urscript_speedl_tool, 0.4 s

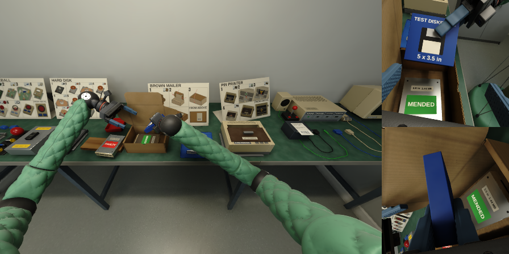R -184 446 550, -51 51 69, 58 80 -16, 22. L -325 423 557, 88 45 -16, -18 -1 -98, 110. Base. Head 0 40. Camera 626, 0 65 76, 100 0 0

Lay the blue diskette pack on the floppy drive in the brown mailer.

speedl(in_tool([-0.111, -0.065, 0.041, 0.40, 0.12, 0.16]), a=5) # right
rq_move(215) # right
speedl(in_tool([0.000, 0.000, 0.000, 0.00, 0.00, 0.00]), a=5) # left
rq_move(0) # left
set_base([0.000, 0.000, 0.000])
set_head([0.00, 0.00])
